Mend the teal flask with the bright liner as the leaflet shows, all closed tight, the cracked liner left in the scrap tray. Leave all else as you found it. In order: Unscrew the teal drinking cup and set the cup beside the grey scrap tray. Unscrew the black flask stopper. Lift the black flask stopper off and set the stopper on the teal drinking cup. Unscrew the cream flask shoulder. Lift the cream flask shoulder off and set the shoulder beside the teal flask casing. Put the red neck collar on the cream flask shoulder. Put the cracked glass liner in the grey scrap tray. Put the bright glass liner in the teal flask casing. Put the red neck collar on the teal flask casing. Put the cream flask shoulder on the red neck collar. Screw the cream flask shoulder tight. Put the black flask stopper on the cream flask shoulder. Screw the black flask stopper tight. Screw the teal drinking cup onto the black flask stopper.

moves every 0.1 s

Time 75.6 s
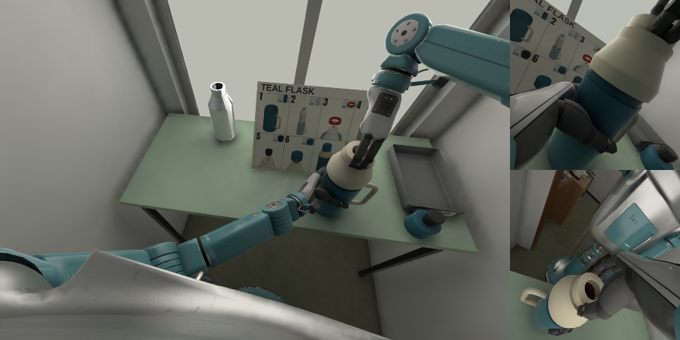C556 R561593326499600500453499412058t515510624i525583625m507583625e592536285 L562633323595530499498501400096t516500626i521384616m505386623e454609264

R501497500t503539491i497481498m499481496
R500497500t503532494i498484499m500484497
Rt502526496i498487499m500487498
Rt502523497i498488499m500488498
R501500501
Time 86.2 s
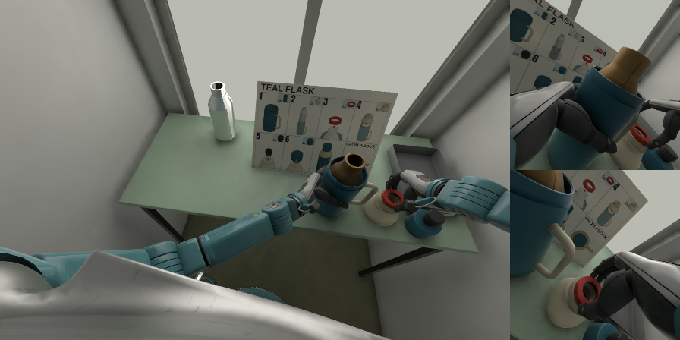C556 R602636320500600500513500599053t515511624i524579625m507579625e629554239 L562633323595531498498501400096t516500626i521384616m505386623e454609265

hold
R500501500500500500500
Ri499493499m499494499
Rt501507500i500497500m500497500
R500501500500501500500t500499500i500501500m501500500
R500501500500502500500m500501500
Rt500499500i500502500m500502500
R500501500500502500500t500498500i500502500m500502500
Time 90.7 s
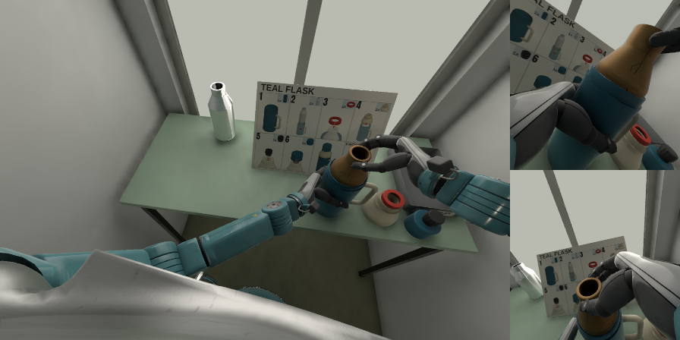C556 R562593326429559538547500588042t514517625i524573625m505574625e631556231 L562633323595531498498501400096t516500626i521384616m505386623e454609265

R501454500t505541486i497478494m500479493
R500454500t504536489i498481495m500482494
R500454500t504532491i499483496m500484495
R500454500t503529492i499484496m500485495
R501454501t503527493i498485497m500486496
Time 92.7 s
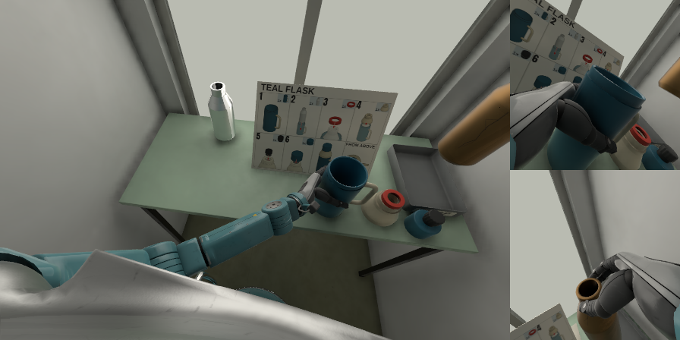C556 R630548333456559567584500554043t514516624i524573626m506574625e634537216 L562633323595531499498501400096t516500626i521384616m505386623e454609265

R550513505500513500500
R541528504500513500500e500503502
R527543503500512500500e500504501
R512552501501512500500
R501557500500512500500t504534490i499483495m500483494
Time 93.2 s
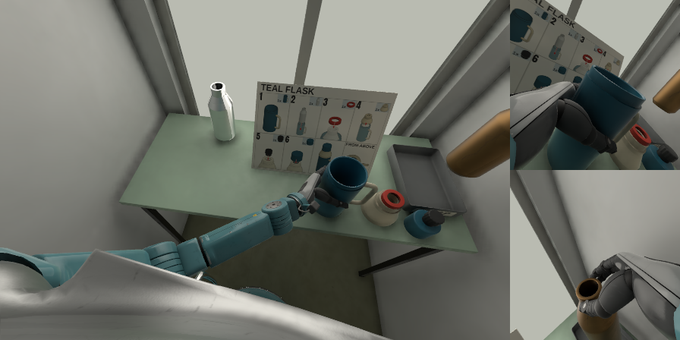C556 R646568335472559576594500534043t515516624i524573626m506574625e634539217 L562633323595531499498501400096t516500626i521384616m505386623e454609265

R497558500500512500500
R498552500500510500500
R499542500500508500500t505535490i498483496m499483494
R500526500500505500500t505536490
R499511500
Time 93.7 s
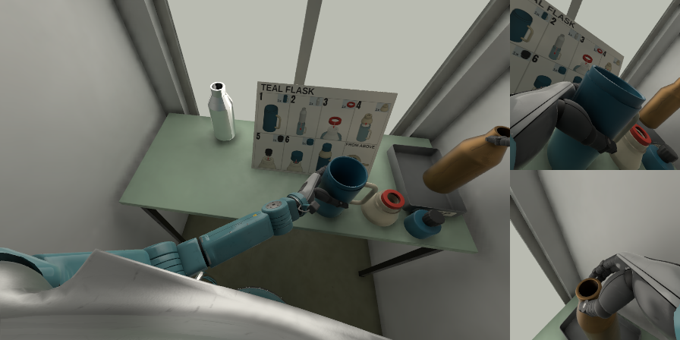C556 R646590335483559579598501521043t515516624i524573625m507574625e634546221 L562633323595531499498501400096t516500626i521384616m505386623e454609265

hold
R500499500
hold
hold
R500500500
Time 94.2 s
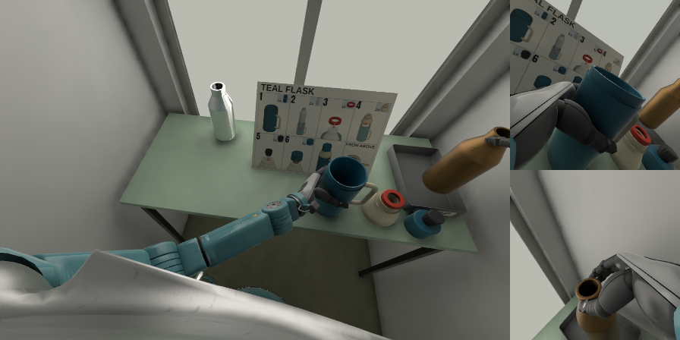C556 R646590335483559579598501521043t515516624i524573625m507574625e634547221 L562633323595531499498501400096t516500626i521384616m505386623e454609265

R500507500
R500515500
R500521500
R499524500e499506506
R500522500
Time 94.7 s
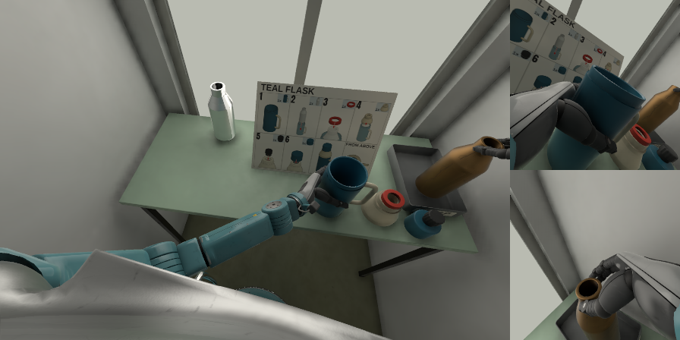C556 R646599335483559579598501521043t515516624i524573625m507574625e633549223 L562633323595531499498501400096t516500626i521384616m505386623e454609265

R500516500
R500512499
R500509499
R500505500
hold
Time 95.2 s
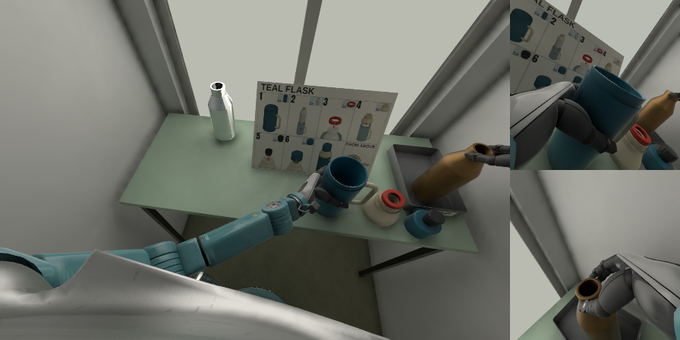C556 R646604335483559579598500521043t515516624i524573625m507574625e633551224 L562633323595531499498501400096t516500626i521384616m505386623e454609265

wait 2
R500500500t502519497i499491498m499491497 Lt500475501i500507503m499516503
R501500500500499500500t499500500i500499500m500499500 L499502501t500501500i500500501m500500501
R501500500500498500500t500499500i500501500m500501500 L499502503i500499499m500499499
Rt500499500i500502500m500502500 L500501504t499501501i500499499m500499499
R500501500500498500500t500499500i500503500m500502500 L500500504t499499501i500498498m500498498
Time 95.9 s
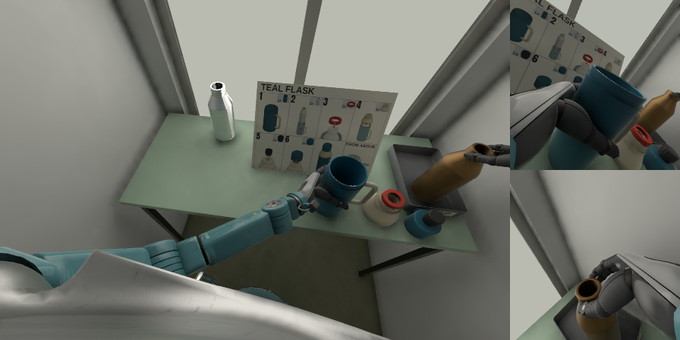C556 R646604335481559578597500523048t515513625i524575626m506576626e633551224 L562633324595531498498500400096t516507625i521382614m505384622e454609266

R500499500t500498500i500503500m500503500 L500499504t499498501i500497498m500497498
R500491500t500494500i500507500m500508500 L500498503t499507496i500492495m499494494
R499480500499499499500t500491500i500512500m500512500 L500498502t499519490i500490493m499493492
R498469502495497498500t500488500i499516500m500516500 L500499502t503526485i500491494m499496495
R493463505491495497500 L499499501t498516491i500496497m500500499
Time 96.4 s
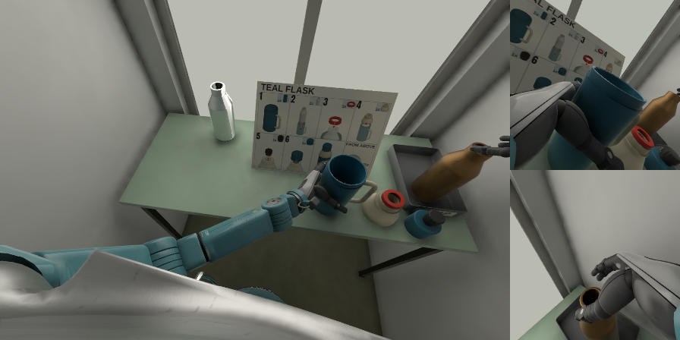C556 R645594335480563575596500526074t515502625i524591626m507591626e633548223 L561633325595531498498500400096t517528614i522370607m504377614e453609267

R481470509488491497500 L491496501t499504497
R467483511487488496500 L481492500
R459493505487487495500 L472489500
R457497496487487494500e500492507 L465485499i500500501
R459499487488487494500 L459482499500499500500i500502502
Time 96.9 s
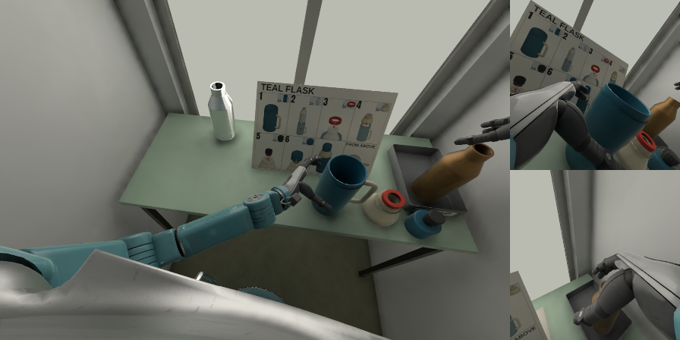C556 R627588335473580553589499546081t515499625i524594626m507595626e633543227 L548627325595531499499500400096t515528614i522370607m504378615e440609269

R460499482488487494500 L455480500500497500500i500503503
R461500478488487493500 L453479502500493501500i500504503e458494495
R463501477489487493500 L453478504500489502500i500504504e464494489
R466509478489487492500 L452480508499486502500i500504504e469495485
R469519480489487492500 L452482513499485502500i500505504e473495485
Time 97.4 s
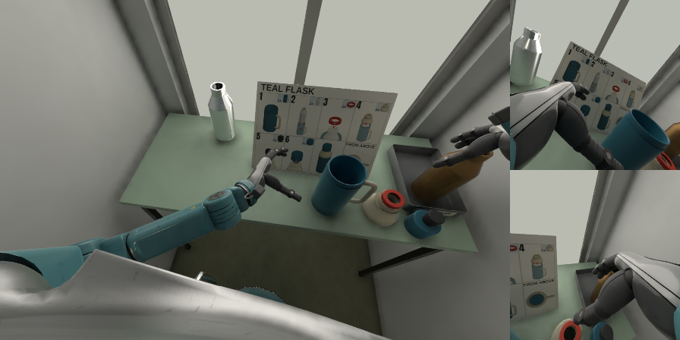C556 R607591323475592530575499566081t515499625i524594626m507595626e634541227 L523617328593534515516499401096t515527614i522376612m504378615e419606266

R477531486490488491500 L452483519500484502500e477495489
R485539492490488491500 L452484523500484503500e479494492
R492544497490487490500 L452486525499484503500e481493495
R496544500491487490500 L452487527499484503500e483492498
R498545501492488490500 L452486527499484502500e485492500
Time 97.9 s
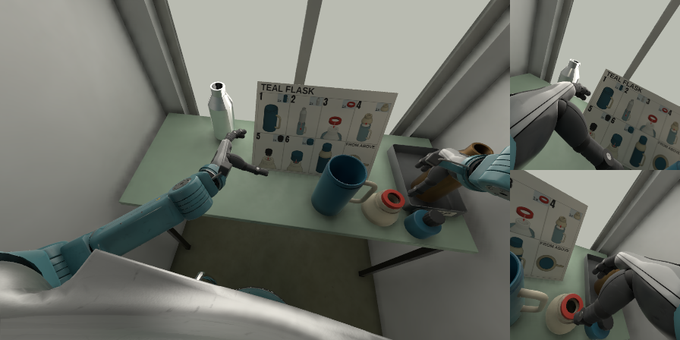C556 R602613319488599508558500581081t515499625i524594626m507595626e632546234 L497609341583539540543500410096t515527614i521379614m504378615e408602262

R498544501493488490500 L453486527499484502500e487492502
R499539501494490491500 L454486528499484503500e489492505
R499530501496492493500 L455487530499483503500e492492508
R499517500498496496500 L458487534499483502500e497494513
L461488537498484502500
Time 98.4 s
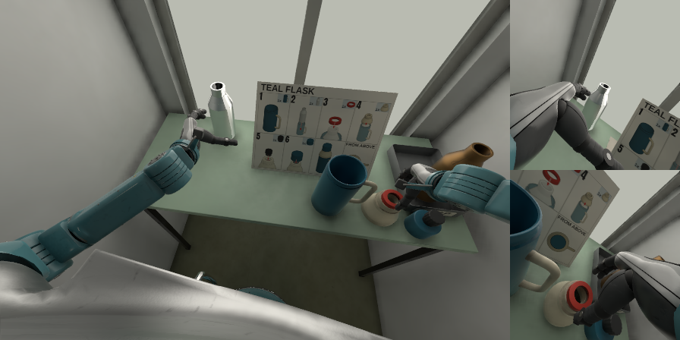C556 R602628319500600500547500588081t515499625i524594626m507595626e629552241 L473602358566543561568500426096t515527614i521379614m504378615e402598266

L467488542498484502500
L472490547498484502500
L481492551498484502500e526499534
L488494552498484502500e532497538
L496496545498487502500
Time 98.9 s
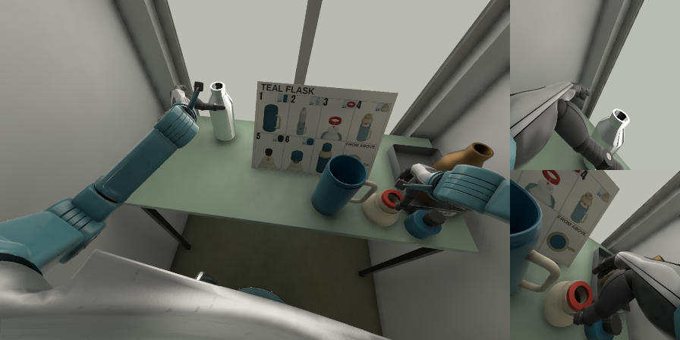C556 R602628319500600500547500588081t515499625i524594626m507595626e629552241 L460598383546548575585500448096t515527614i521379614m504378615e412597281

L501498535498490502500
L503499520499494501500
hold
R500500500
hold
hold
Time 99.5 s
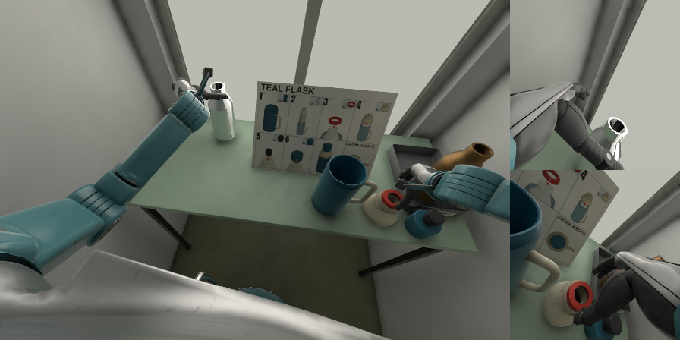C556 R602628319500600500547500588081t515499625i524594626m507595626e629552241 L461597391540550577589500454096t515527614i521379614m504378615e421596288

L504504505t500497502i500505504m500505504
L507508509t500491506i500511508m500511508
L507508511t500490506i500512508m500512508
L506507510t500492505i500514507m500513506
L505506509t500494503i500515504m500513503
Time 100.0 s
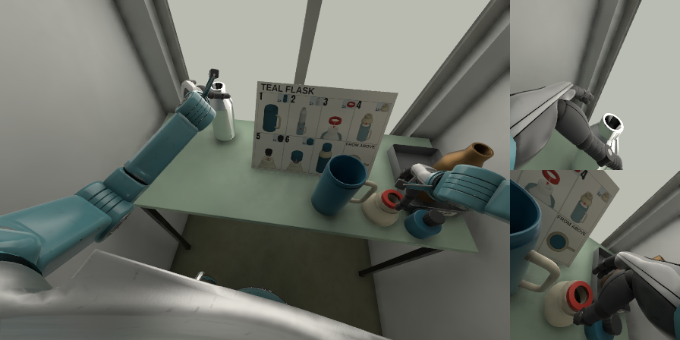C556 R602628319500600500547500588081t515499625i524594626m507595626e629552241 L464600395540550577589500454096t515518620i521392623m504391624e424596290

L505506508t500495502i500512502m500512501
L505506509t500491503i500509500m500511500
L505505509t500488502i500509500m500512500
L504506509i500506500m500506500e505496506
L505506508i500506500m500505500
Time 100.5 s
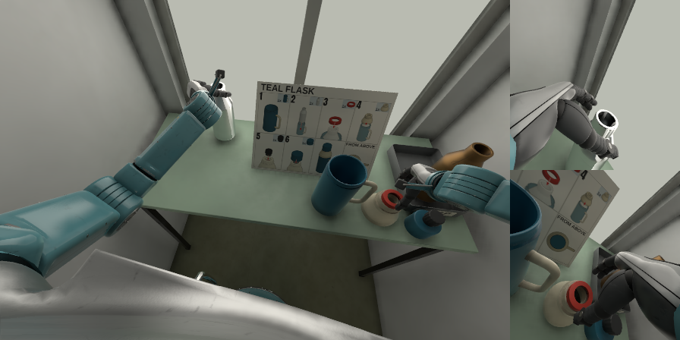C556 R602628319500600500547500588081t515499625i524594626m507595626e629552241 L466604400540550577589500454080t515504624i521409625m504409625e428595293

L505505509t500494500m500504500
L504505508t500493500
L502503505t500493500
Li500502500
Lt500497500i500500501
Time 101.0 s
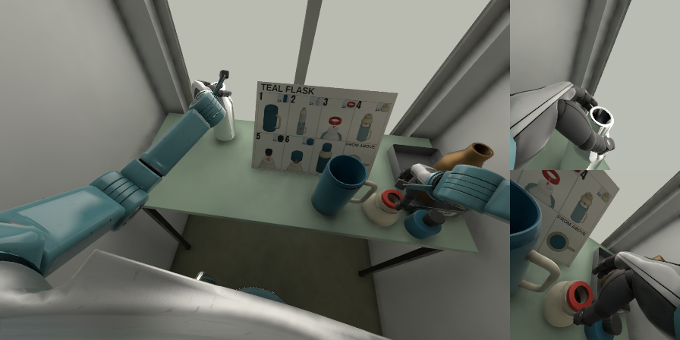C556 R602628319500600500547500588081t515499625i524594626m507595626e629552241 L468606403540550577589500454067t515495624i521413625m504413625e431594295

hold
L500501500
Lt500493500i500507499m500506500
Lt500488500i500510499m500511500
Lt500487500i500510499m500512500
Lt500488500i500511500m500512500
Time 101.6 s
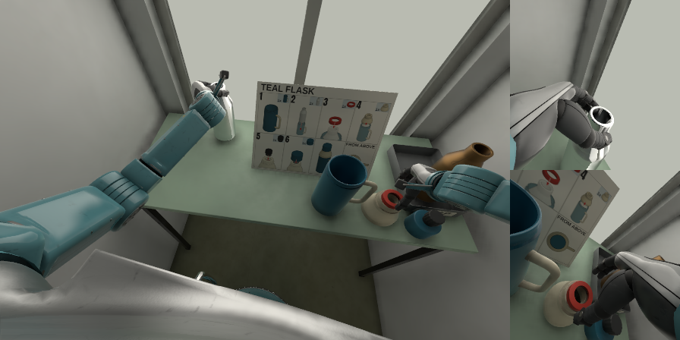C556 R602628319500600500547500588081t515499625i524594626m507595626e629552241 L468606403540550577589500454048t515485624i521421625m505422625e431594295

Lt500499500i500502500m500501500
Lt501481496i499511498m500505498
Lt503462489i499521495m500511496
Lt505454483i499528492m500515495
L500493500500501500500t505456483i499529491
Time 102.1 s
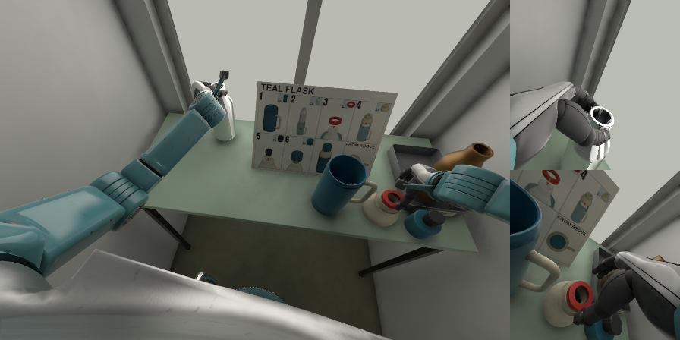C556 R602628319500600500547500588081t515499625i524594626m507595626e629552241 L468606403540550577589500454042t515481624i521424625m504423625e431594295

L500481500500502500500t505454481i499533490m500520494
L499464501501505500500
L498450501500508500500e483485512
L498443500500510500500e480480515
L500442500500511500500t505457483i500528491m501517495e482478515
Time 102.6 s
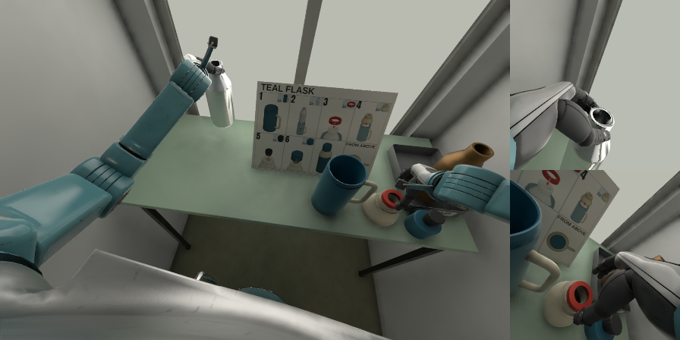C556 R602628319500600500547500588081t515499625i524594626m507595626e629552241 L468584403549550571582500443042t515482624i520425625m503424625e425588299

L502443497500512500500t504460486i500526493m501515496e486478514
L504443493500511500500t504463487i500524493m501514496e488478514
L509446487501511500500t503465489i500523494e491480512
L515451480501511500500t503466489i500522494m500513496e494483510
L521459471500512500500t503467490
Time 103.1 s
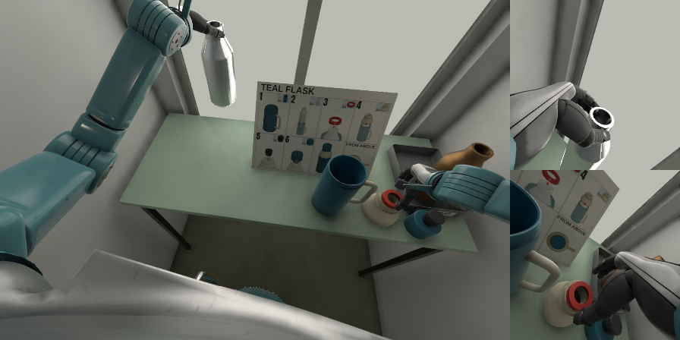C556 R602628319500600500547500588081t515499625i524594626m507595626e629552241 L473557396563550560569500428042t514482624i521425625m504424625e419578306

L526469464500512500500i499521495
L529480460500511500500
L532490457500511499500t504465489i499522494m501514496
L535496457500511499500t504464488i499524493e506505499
L536499457499511500500
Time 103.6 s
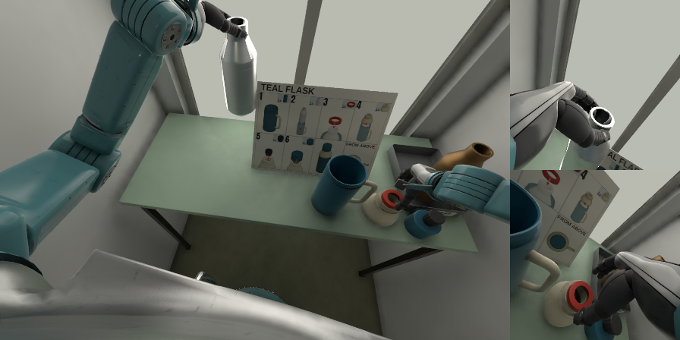C556 R602628319500600500547500588081t515499625i524594626m507595626e629552241 L490549374574549547553500415042t514482624i521425625m504424625e421577306

L537500459500511500500t505462487m500515496
L539500461500512500500i500525493
L542500463500512500500
L543499464500512500500e524501504
L544499466500511500500i499524493e525500504
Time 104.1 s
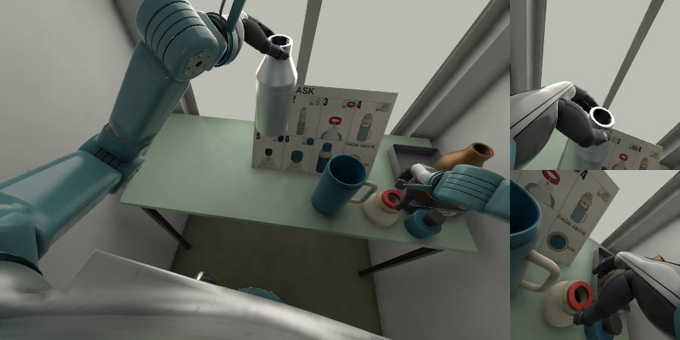C556 R602628319500600500547500588081t515499625i524594626m507595626e629552241 L512549353581550530535501406042t515482624i521425625m504424625e431580307

L545499468499511500500e529499504
L547499470499511500500t504463488m500514496e532499503
L548500472500512500500e530497502
L549499474500512499500e523488507
L550499476500511499500e518478512
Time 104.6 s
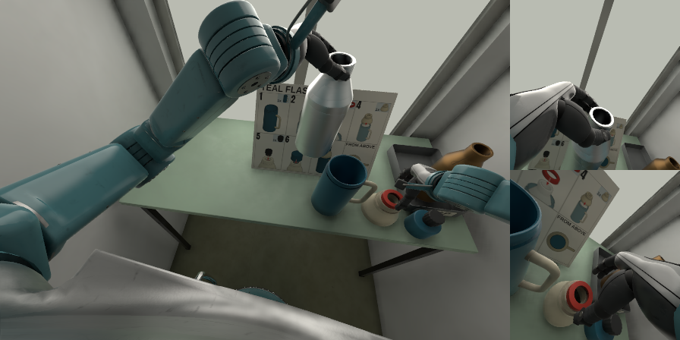C556 R602628319500600500547500588081t515499625i524594626m507595626e629552241 L538549338586550513515500401042t515482624i521425625m504424625e446577310

L550500477500511500500e523481509
L550500477500511500500e530488502
L543503480500510500500e527496497
L529509487500507500500e516502495
L514510494500504499500e506505496
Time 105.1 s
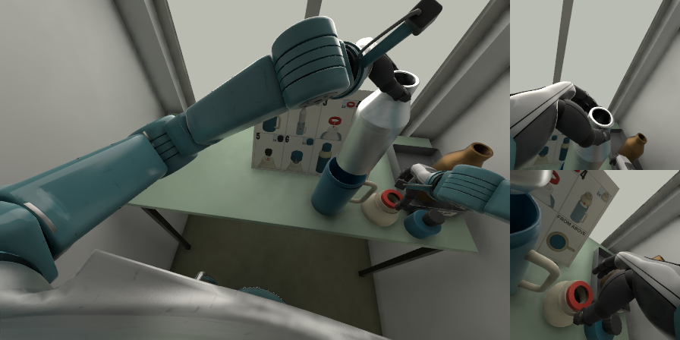C556 R602628319500600500547500588081t515499625i524594626m507595626e629552241 L559552328587550499499500400042t515482624i521425625m504424625e459572311

L504506498
hold
hold
L498505501
L496511501
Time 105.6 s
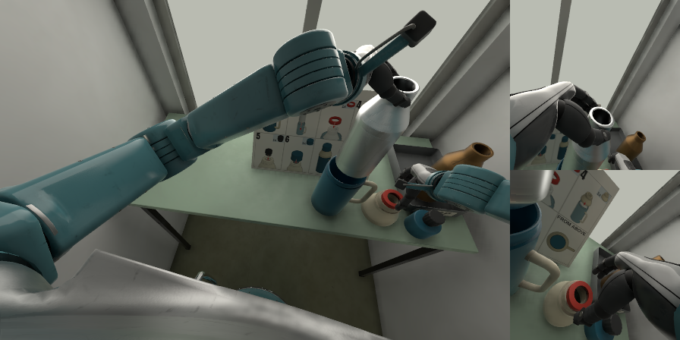C556 R602628319500600500547500588081t515499625i524594626m507595626e629552241 L559554328587549499498500400042t515482624i521425625m504424625e458574310

L496514500
L498516500
L500521500
L500527500
L500532500e489515491
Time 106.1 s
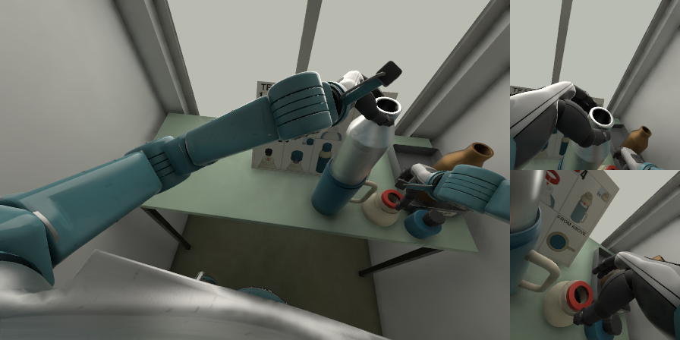C556 R602628319500600500547500588081t515499625i524594626m507595626e629552241 L558566328587549499498500400042t515482624i521425625m504424625e455580307

L500536500e488515491
L500537500e489516489
L500538500e490517487
L500537499e491515487
L500537500
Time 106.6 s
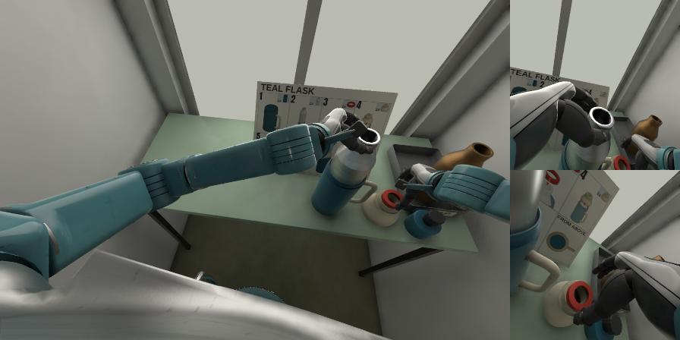C556 R602628319500600500547500588081t515499625i524594626m507595626e629552241 L559586328587549499498500400042t515482624i521425625m504424625e449589301

L500537500
L500536500
L500529500e495509491
L499522500
L499515500
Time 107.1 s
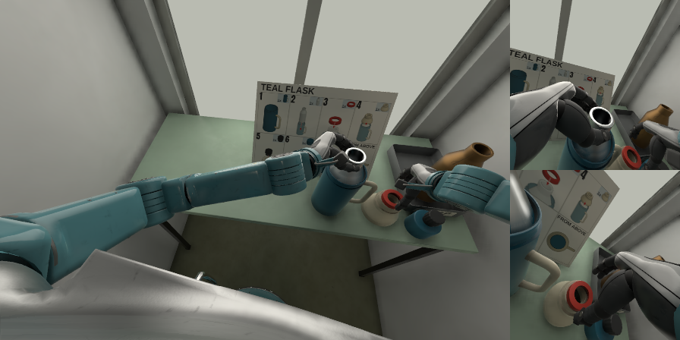C556 R602628319500600500547500588081t515499625i524594626m507595626e629552241 L559601328587549499498500400042t515482624i521425625m504424625e446595295

L500511499
L500506499
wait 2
Lt501482497i500512498m501507499
L500501500t499500500i499500500m500501500
Lt500501500i500499500m500499500
